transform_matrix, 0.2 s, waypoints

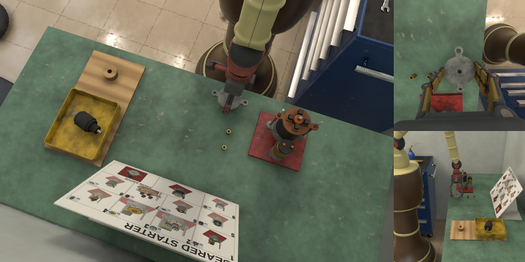R 494 -40 890, 1 -1 -100, -100 9 -1, 78. Base. Camera 871 -75 1741, -27 -5 -96, -23 97 1
matrix: -0.086 -0.996 0.009 0.494 -0.996 0.086 -0.006 -0.040 0.005 -0.010 -1.000 0.890; gripper: 0.078
base: 0.000 0.000 0.000

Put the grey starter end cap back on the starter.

matrix: -0.086 -0.996 0.002 0.494 -0.996 0.086 -0.003 -0.040 0.002 -0.002 -1.000 0.941; gripper: 0.060
